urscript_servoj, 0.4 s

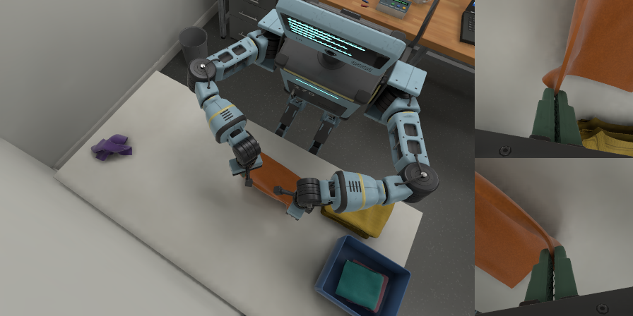R joints 128 23 -101 92 -81 82 -163, 526 -84 913, -1 0 -100, 77 -63 -1, 4. L joints 126 30 -97 90 96 -86 -32, 549 144 920, -1 0 -100, -100 2 1, 2. Torso joints 383. Base. Camera 868 85 1898, -35 -21 -91, -53 85 1
servoj([2.2314, 0.4035, -1.7624, 1.6063, -1.4224, 1.4386, -2.8471]) # right
rq_move(245) # right
servoj([2.1955, 0.5230, -1.7016, 1.5715, 1.6840, -1.5085, -0.5555]) # left
rq_move(250) # left
set_torso([0.383])
set_base([0.000, 0.000, 0.0000])

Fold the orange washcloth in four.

servoj([2.1822, 0.3610, -1.7779, 1.4747, -1.4516, 1.4143, -2.8692]) # right
rq_move(255) # right
servoj([2.1381, 0.4628, -1.7095, 1.4183, 1.6487, -1.4780, -0.6466]) # left
rq_move(254) # left
